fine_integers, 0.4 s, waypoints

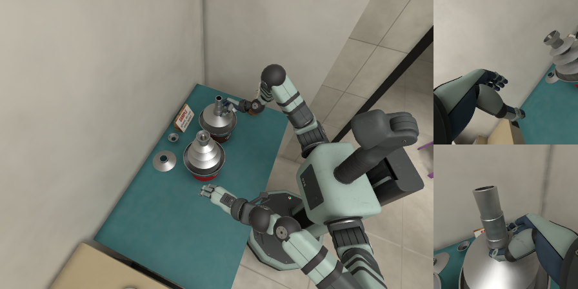R 421 -486 199, 81 21 -54, 27 -96 2, 31, tips 13 9 105, 12 67 105, 6 38 53, -8 36 47. L 503 23 382, 36 -25 -90, -68 59 -44, 65, tips 13 0 105, 17 -78 105, 3 -78 105, -11 -79 102. Base. Camera 534 260 1135, -7 -50 -86, -99 10 2
42129,-48624,19862,-26408,-3731,-14390,3056,1330,919,10461,1224,6673,10544,555,3796,5260,-845,3621,4659,50318,2326,38235,-11993,25909,-5670,6541,1264,-11,10458,1730,-7815,10545,340,-7810,10550,-1066,-7858,10239,0,0,0

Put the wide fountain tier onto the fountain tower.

42170,-48651,18703,-26397,-3743,-14399,1519,1368,2242,10303,1352,5387,10361,558,3799,5252,-843,3624,4652,50312,2284,38241,-11999,25912,-5682,6514,1272,-99,10459,1724,-7751,10540,345,-7766,10551,-1061,-7807,10228,3,2,2
